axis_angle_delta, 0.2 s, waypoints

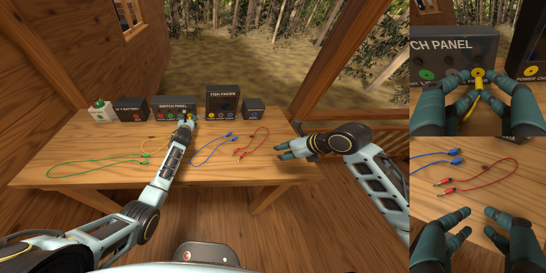R 479 -279 119, 44 24 -86, 47 -88 0, 20, tips 19 -18 131, 19 18 131, -19 18 131, -19 -18 131. L 702 139 65, 95 5 -32, 4 -100 -1, 23, tips 19 20 131, 19 -19 131, -19 -5 131, -19 12 131. Base. Camera 132 5 565, 67 5 -74, 8 -100 0

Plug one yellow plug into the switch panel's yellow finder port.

right position: 0.0 0.0 0.0; gripper: 2.0; thumb: 0.0 -0.1 0.1; index: 0.0 0.0 0.0; middle: 0.0 0.0 0.0; ring: 0.0 0.0 0.0
left position: 0.5 0.0 -0.1; gripper: 2.3; thumb: 0.0 0.0 0.0; index: 0.0 0.0 0.0; middle: 0.0 3.0 -2.1; ring: 0.0 -2.9 -1.7
